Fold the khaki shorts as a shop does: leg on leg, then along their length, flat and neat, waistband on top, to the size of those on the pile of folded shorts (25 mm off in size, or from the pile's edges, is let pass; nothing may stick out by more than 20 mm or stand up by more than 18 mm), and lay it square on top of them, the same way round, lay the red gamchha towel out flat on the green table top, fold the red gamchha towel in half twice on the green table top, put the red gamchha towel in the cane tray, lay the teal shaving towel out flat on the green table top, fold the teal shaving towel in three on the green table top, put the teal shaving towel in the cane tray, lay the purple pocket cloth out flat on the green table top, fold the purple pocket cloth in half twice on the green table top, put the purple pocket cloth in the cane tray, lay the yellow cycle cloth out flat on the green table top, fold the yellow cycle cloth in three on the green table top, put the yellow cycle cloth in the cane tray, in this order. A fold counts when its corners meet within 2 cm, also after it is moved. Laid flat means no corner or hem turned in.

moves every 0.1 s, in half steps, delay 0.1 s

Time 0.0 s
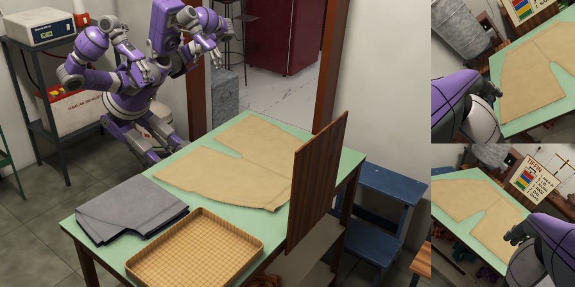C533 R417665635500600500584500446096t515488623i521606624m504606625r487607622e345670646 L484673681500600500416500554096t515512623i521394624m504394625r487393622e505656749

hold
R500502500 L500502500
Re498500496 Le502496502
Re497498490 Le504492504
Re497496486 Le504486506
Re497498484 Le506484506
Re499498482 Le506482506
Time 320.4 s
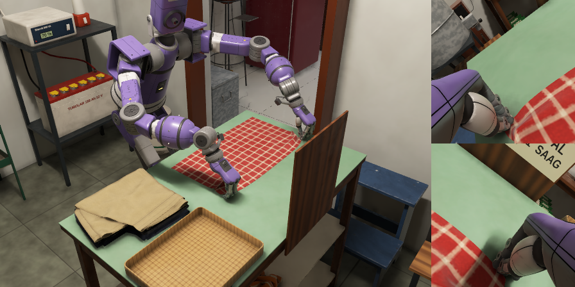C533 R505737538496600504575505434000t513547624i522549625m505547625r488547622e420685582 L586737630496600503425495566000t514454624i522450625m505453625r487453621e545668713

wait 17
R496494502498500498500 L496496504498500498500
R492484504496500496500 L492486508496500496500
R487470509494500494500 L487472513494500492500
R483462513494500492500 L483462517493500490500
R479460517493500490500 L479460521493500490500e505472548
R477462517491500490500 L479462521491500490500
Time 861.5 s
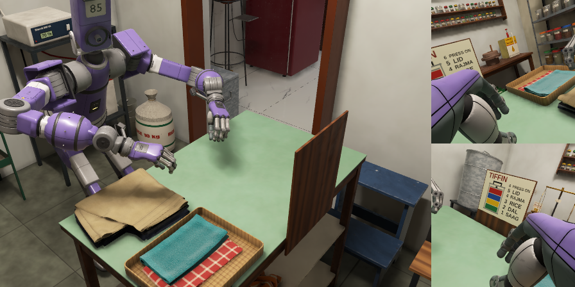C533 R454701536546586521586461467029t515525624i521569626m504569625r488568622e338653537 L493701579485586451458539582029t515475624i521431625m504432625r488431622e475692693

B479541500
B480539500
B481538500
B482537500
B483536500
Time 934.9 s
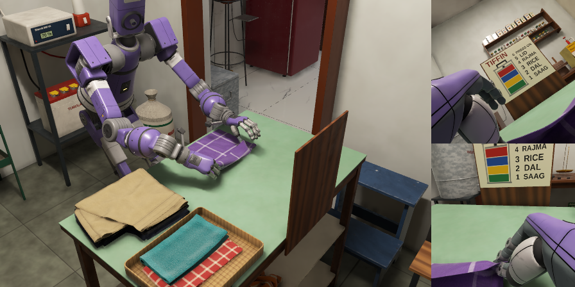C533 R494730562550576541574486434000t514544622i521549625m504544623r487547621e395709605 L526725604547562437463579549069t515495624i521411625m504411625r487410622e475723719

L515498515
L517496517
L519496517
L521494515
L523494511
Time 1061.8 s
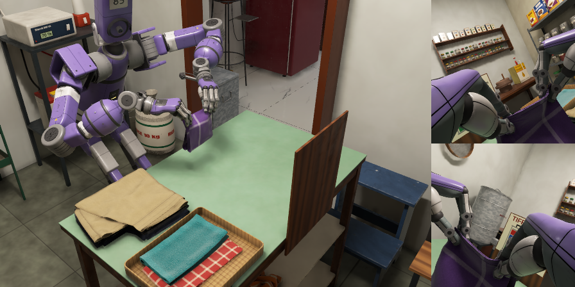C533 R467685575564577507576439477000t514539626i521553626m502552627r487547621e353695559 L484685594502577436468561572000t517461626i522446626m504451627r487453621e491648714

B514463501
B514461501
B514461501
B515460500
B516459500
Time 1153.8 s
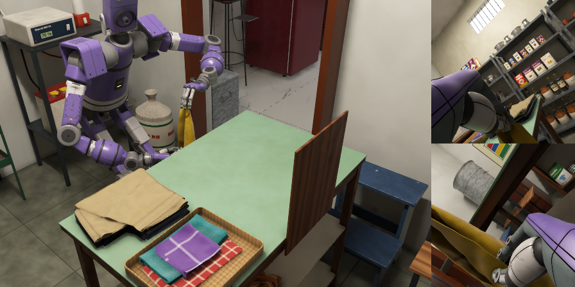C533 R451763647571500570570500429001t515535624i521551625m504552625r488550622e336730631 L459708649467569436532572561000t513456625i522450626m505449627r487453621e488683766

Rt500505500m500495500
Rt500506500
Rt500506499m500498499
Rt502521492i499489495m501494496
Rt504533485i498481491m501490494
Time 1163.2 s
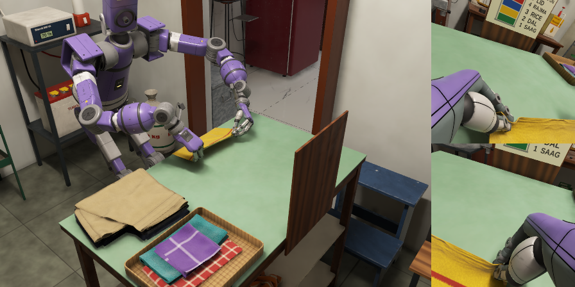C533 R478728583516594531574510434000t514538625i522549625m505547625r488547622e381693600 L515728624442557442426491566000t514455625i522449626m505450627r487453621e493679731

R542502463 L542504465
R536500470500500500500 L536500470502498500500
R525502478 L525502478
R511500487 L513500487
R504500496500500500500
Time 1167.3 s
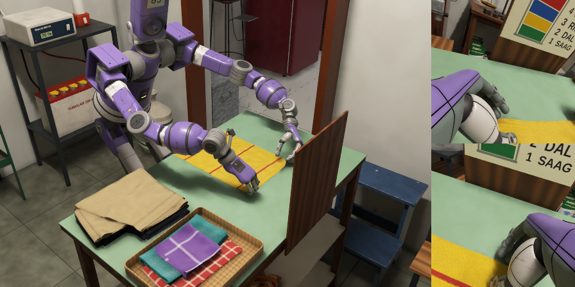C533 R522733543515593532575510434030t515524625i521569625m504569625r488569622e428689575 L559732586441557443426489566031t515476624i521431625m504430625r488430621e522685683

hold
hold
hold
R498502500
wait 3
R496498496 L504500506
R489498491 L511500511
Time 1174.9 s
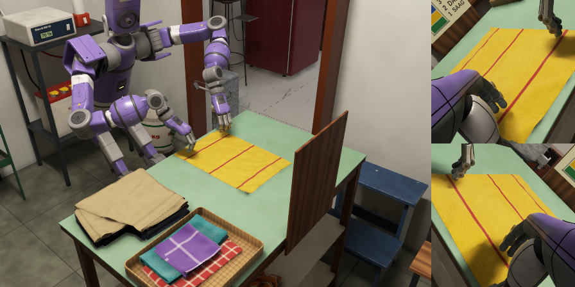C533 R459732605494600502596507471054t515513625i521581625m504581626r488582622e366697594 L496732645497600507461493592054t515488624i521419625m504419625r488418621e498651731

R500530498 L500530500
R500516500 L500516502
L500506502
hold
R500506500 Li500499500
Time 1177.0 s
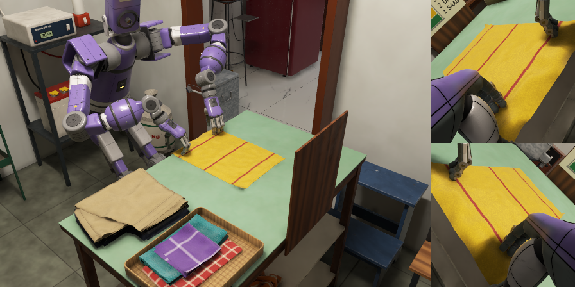C533 R452736610494600501596506471054t515512625i521582626m504581625r488582622e361699594 L489736651498600505460494592054t515488624i521420625m504419625r488418621e499654737

hold
Ri500497499m500499500 Lm501501500
R498504502 Li500499500
R498500502 L498500502e500492496
R498496500i501500500 L498496502i500498500e498488498
R500490500i500502501 L500490502
R500486500 L500486500m499500500
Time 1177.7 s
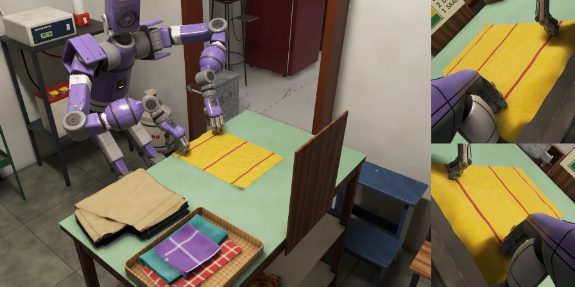C533 R452736611493600502596507471053t515512625i521580625m504581625r488582622e361698594 L488736651497600506460493592054t515488624i521419625m505419625r488418621e498653737

R500482500m500501500 L500482500m499499500
R500482500 L500482500
R500486500 L500486500
L500492500
R500496500
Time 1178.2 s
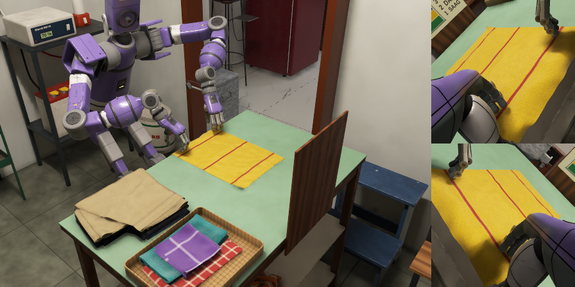C533 R452732611493600502596507471054t515512625i521581626m504581625r488582622e362697594 L488732651497600506460493592055t515488624i521419625m504419625r488418621e498651737

hold
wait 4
R502502500
hold
R502500500
hold
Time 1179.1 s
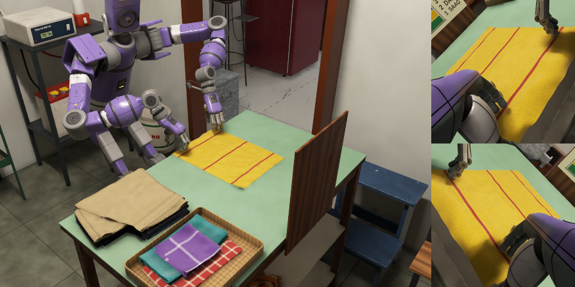C533 R452732611493600502596507471054t515512625i521581626m504581625r488582622e362697594 L488732651497600506460493592055t515488624i521419625m504419625r488418621e498651737

hold
R496498502500500494500r500499500 L498498504494500498500r500501500
R492494504497498486500t500505500i500497500m500499500 L496494508486502495500t500495500i500503500m500502500
R486490507495496476500t500501500i500500499m499500500 L493490512478504493500t500499500i500500501m500501500
R484488507494496470500m500499500 L491488515473504492500t500495500i500503500m500502500
R484490507494496468500i500501500 L489488515469504490500t500501500i500499500m501500500
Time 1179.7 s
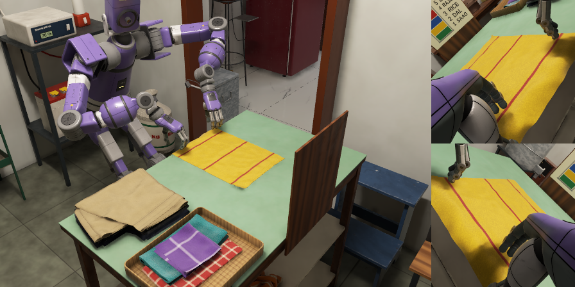C533 R451730612508600499596492473051t515514625i521580625m504581625r488581622e353697594 L487730653502600493462507592051t515486624i521420626m504420625r488419621e498655746

R484492507494494468500 L489490515467506488500i500500499m500499500
R485494509494494468500 L491492515469506490500i500499500m500499500
R485496509494496468500 L491496515469506490500
R487498509494496468500 L491498513469504490500
R487502509494494466500 L491502513469504488500
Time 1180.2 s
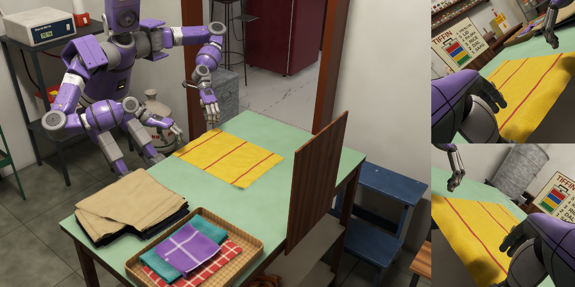C533 R448728614536593494591464479052t515513625i521580626m504580625r488581622e337699597 L485728655510593465469536588052t515486624i521420625m504419625r488419621e494667762

R487502509492494468500e447510519 L491504513469504488500
R487504511492496468500e451516523 L489504511469506488500e482536535
R487504511492496468500e454524533 L487504511469506486500
R488504509492494468500e455532545 L488504509469506486500
R488506509492494466500e457544557 L488508509469506488500
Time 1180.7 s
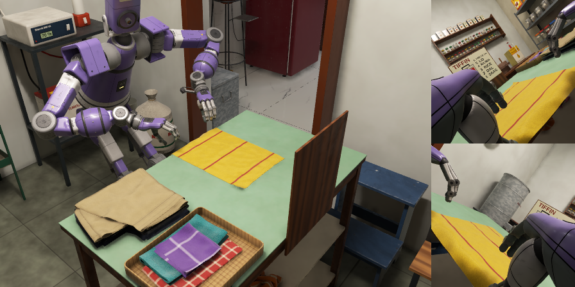C533 R446728616561579490578438487052t515513625i521580626m504580625r488581622e325704605 L482728657517579441478561576052t515486624i521420625m504419625r488419621e490676770

R490508509492496466500 L488508509469506488500
R492508508490496467500 L490506507467506486500
R494508504490496469500 L492506504469506486500
R494514502490496471500 L494510504471506488500
R494518500492496474500 L496516502473504490500
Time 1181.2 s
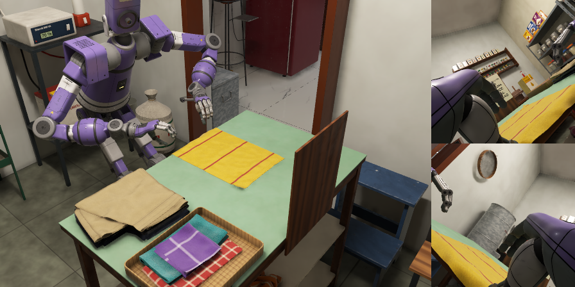C533 R444729618581557488557418496052t515513625i521580626m504580625r488581622e318721628 L480730659521558422489581557052t515486624i521420625m504419625r488419621e487684772

R498536500491498481500 L498534500479502489500
R504550498491500487500 L502550498487502489500
R508556496487500485500 L506556494487500485500
R512550493483500481500 L507550490483500479500
R517534489481500477500 L513534483480500475500e501540452
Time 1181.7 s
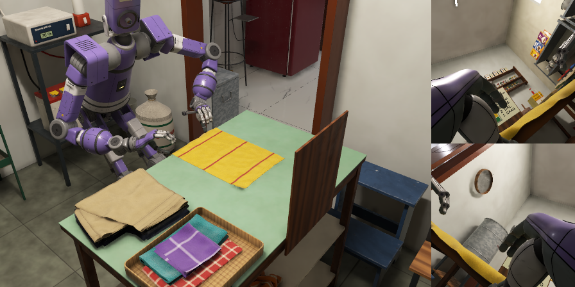C533 R445740617589542483544410506052t515513625i521580626m504580625r488581622e327735654 L481740657527542413500590543052t515486624i521420625m504419625r488419621e487695764

R525518484478500475500 L521518479480500475500
R525506480483500479500 L523506479483498481500
R523502483487500485500e542510492 L521504481487498487500
R513500489 L513502487494500492500
R506500496498500498500
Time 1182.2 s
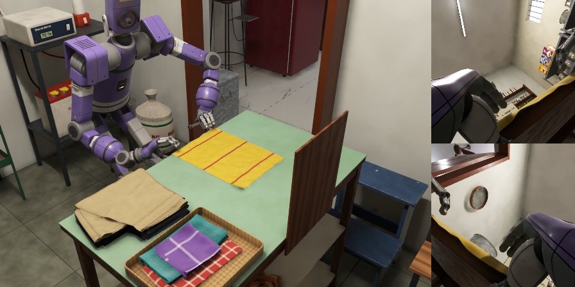C533 R451742613594525479529406518052t515513625i521580626m504580625r488581622e340739657 L486742652532525408515594531052t515486624i521420625m504419625r488419621e487701755

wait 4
L502500500
hold
hold
hold
R500496500 L500496500
R500492500498500498500 L502492500
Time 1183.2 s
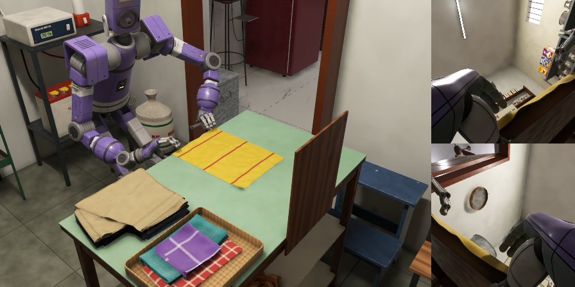C533 R451742612594525479529406518052t515513625i521580626m504580625r488581622e340739657 L486742652532525409515594531052t515486624i521420625m504419625r488419621e487701755

R500486500 L502486500498500498500
R500482500 L502482500
R500480500 L500480500
R500482500 L500480498
R500482500502500502500 L500482498502500502500t498498500
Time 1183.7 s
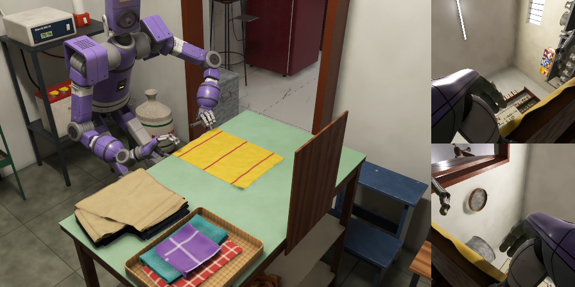C533 R451738612595524478528406519055t516511625i521580626m504580625r488581622e339739656 L486738652532524408515594530055t517489625i521420625m504419625r488419621e487699756

R498482500502500504500t499505500 L500482500502500504500
R496482502504500504500t498508499 L498482502504500504500t496492500
R496482502504500506500t497509499 L496480504504500504500t496489499
R498488502t499504499 L498482504504500504500t496485499
R500492500502500504500t500499500 L500490502t496488499
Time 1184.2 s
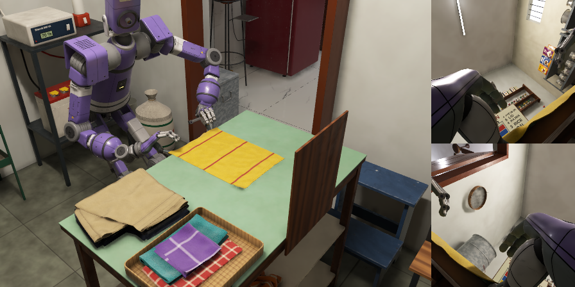C533 R451734613594528479532407516050t514515624i521580626m504580625r488581622e335738653 L486734653531528409512594533054t515488624i521420625m504419625r488419621e488695760

R500496500 L500496498502500502500
hold
R500500500 Lt499496500
hold
Rt500503500i500497500m500497500r500497500 Lt500497500i500503500m500503500r500503500
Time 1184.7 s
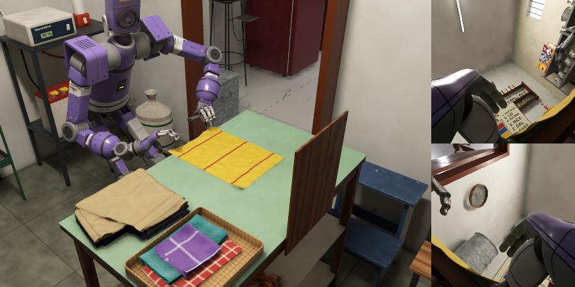C533 R451733613593530480533407515052t515514624i521580626m504580625r488581622e335737653 L486733653531530410511593535051t514485624i521420625m504419625r488419621e488695760

R500500498502500502500t500508500i500491500m500492500r500492500 L502498500502500502500t501500500i500508500m500509500r500508500
R498498498504500504500t500512500i500488500m500488500r500488500 L504498500504500504500i500512500m500512500r500512500
R498498498506500506500t500504500i500498500m500499500r500494500 L504498500504500506500t500495500i500501500m500500499r500505500
R500496498506500506500t501514498i500495499m500498499r500495499 L502500502504500506500t501482498i500505499m500501499r500503500
R500500496504500506500t501513498i500494499m500497499r500495500 L502500502504500506500t502469493i499511497m500504498r500501500
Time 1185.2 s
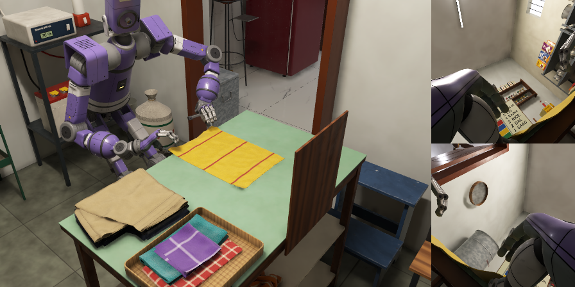C533 R450733612592534481536407511036t515522624i521572625m504573625r488571622e333736650 L487733653530534411507592537043t516484625i521427625m504426625r488428621e488694761

R500500496504500506500t501513497i500492498 L502498502504500506500t503461488i499518495m500510498
R498500498504500508500t499496501i500500501m500499500r500499500 L502494500504500506500t503462487i499515496m500509498r500503500
R500498498506500506500t499495502i500501501m500501501r500499500 L500488498504500506500t502463486i500510497m500508498r500504500
R500498498506500506500t500507499i500495499m500498500r500498500 L500484496502500504500t502465487i500505499r500505500
R500498498504500506500t500498501i500499500m500499501r500501500 L502482496502500504500t498498500i501487505m500496503r499500500
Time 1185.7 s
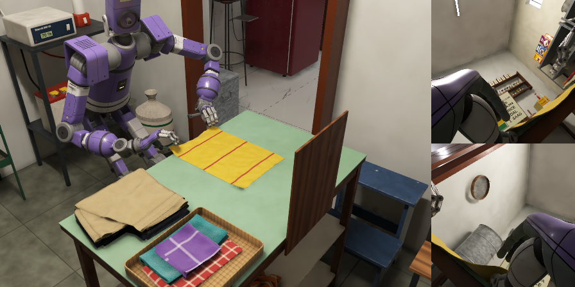C533 R451733611590540483541409507024t515529624i521566625m504570625r488566622e330735646 L488735653528541413501590543017t517475624i520447620m504438622r488433621e488692763

R500496498504500506500i500501500m500498500 L502480496502502504500r500499500
R500496496504500506500 L504482496502502504500
R502496498m500499500 L502492498502500504500t497491499
Rt500499500 L502496500t497488498
Lt497485498
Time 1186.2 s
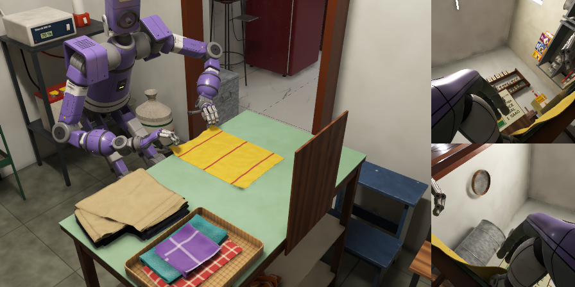C533 R451733611589543484545411505026t515526625i521567625m504568625r488568622e329733641 L488733652526543414498589545036t517484626i521433625m504433625r488432621e489691763

Lt496483497
Lt496482497
L500500500t496480496
L500502502t496479496
L500504502t496478495
L500504502500500498500t496478495
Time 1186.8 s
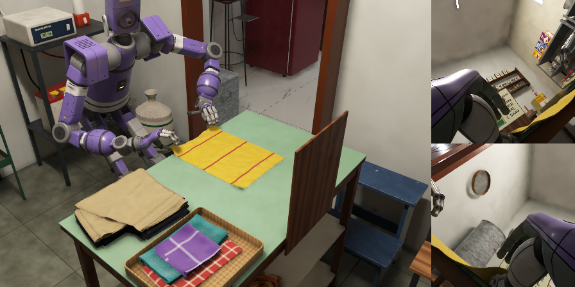C533 R451733611589543484545411505026t515526624i521567625m504568625r488568622e329733641 L488734653526544414498589545031t516479625i521433625m504433625r488432621e488691763

L498502502t496479494
L496500502t497480494
L496496502t497480494
R498500500 L498492502
L498486502
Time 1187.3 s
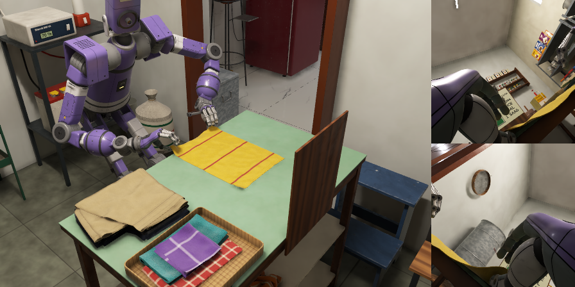C533 R451733611589543484545411505026t515526624i521567625m504568625r488568622e329733641 L487735653526544414499589545027t514475625i521433625m504433625r488432621e488692763

L498484502
L500482502
L502482502
L504484500t499477494
L504486500t498475493
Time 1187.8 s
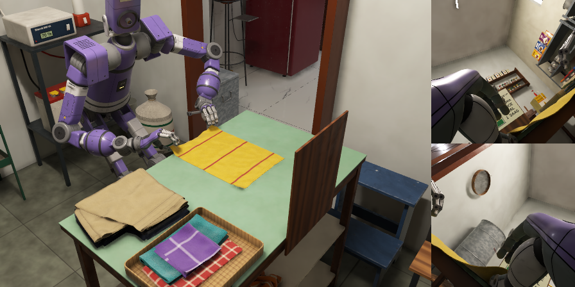C533 R451733611589543484545411505026t515526624i521567625m504568625r488568622e329733642 L487734652526544414498589545032t515480625i521433625m504433625r488432621e488691763

L504486500t498473493
L504488500t497472492
Lt497471492
Lt497469491
Lt496468491
L502492500t496468490
L502494500t496467490
L502498500t496466489
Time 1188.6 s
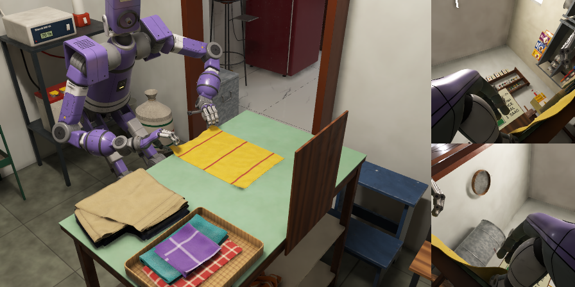C533 R451733611589543484545411505026t515526624i521567625m504568625r488568622e329733642 L488734652526544414498589545032t516480626i521433625m504433625r488432621e488691763

L500500500t496466489
R500500500 L500502500
L500500500t496469489e504498494
L498500500
L498496500
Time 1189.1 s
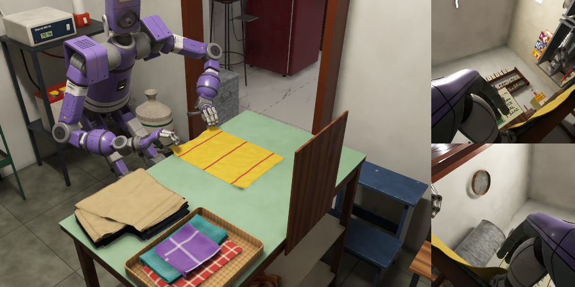C533 R451733611589543484545411505026t515526624i521567625m504568625r488568622e329733641 L487736653526544414498589545025t514473624i521433625m504433625r488432621e489692763

L496496502
L496494504t498475490
L496494504t498476491
Lt499477491
Lt499478492
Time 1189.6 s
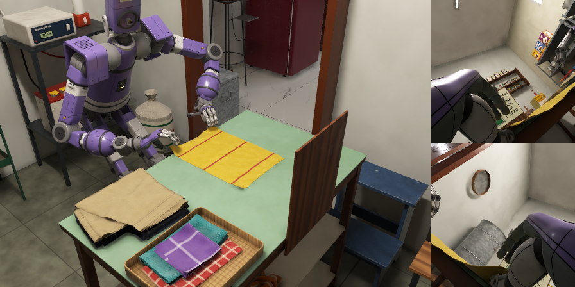C533 R451733611589543484545411505026t515526624i521567625m504568625r488568622e329733641 L487736653526543414499589545024t513471624i521433625m504433625r488432621e488692762

hold
Lt500479493
L496492504t500480493
L496490504
L496488504t500481493
L496484504t501481494
L496482504
L496480504t501479494
L496482504
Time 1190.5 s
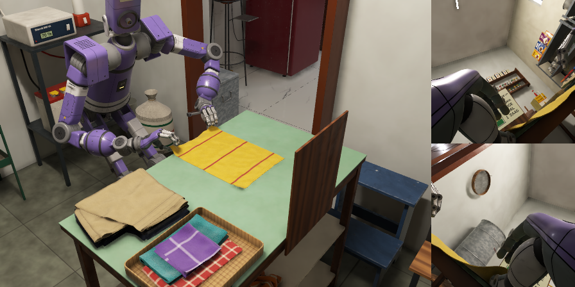C533 R451733611589543484545411505026t515526624i521567625m504568625r488568622e329733641 L487735653526544414499589545029t514476625i521433625m504433625r488432621e488691763

L498484504t500476493
L500502504t500505501
Lt501516505
Lt501518505
hold
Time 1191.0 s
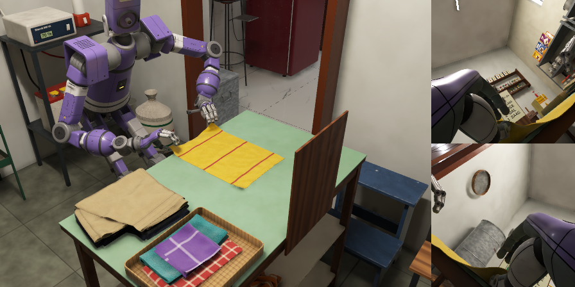C533 R451733611589543484545411505026t515526624i521567625m504568625r488568622e329733642 L487732653526543414499590545018t515466623i521433625m504433625r488432621e488690764

hold
hold
hold
R502500500502500504500 L502502498502500502500
R502500498506500506500 L506502496504500506500
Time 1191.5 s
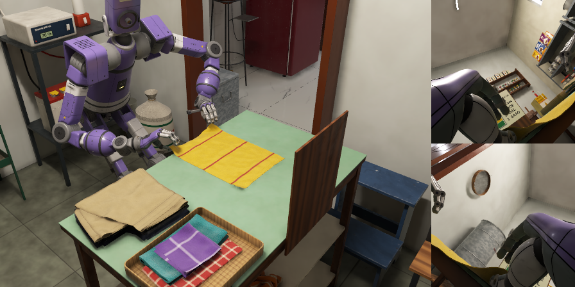C533 R451733611589544484545411504026t515526624i521567625m504568625r488568622e329733641 L487732653526544414499589545026t515473624i521433625m504433625r488432621e489690764

R504498496509500510500 L508500492509500510500
R506498496511500511500 L510500491511500511500
R506496496511500513500 L510500491513500513500
R504500496511500513500 L508500494511500513500
R504498496511500513500 L508498494511500513500
